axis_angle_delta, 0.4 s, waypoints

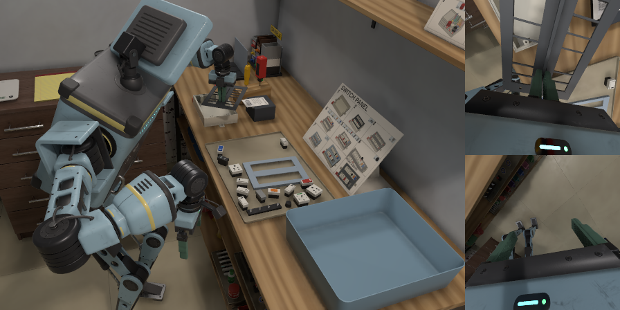R 401 -334 193, 0 0 -100, 0 -100 0, 110. L 287 507 166, 0 1 -100, 100 -5 0, 5. Base. Camera 642 -1061 1027, -15 79 -59, 98 21 4

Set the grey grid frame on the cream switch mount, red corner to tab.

right position: 0.0 0.0 0.0
left position: -6.5 7.9 -2.1; rotation: 0.01 0.01 1.00 25.8; gripper: 0.0
base: 0.0 0.0 0.0
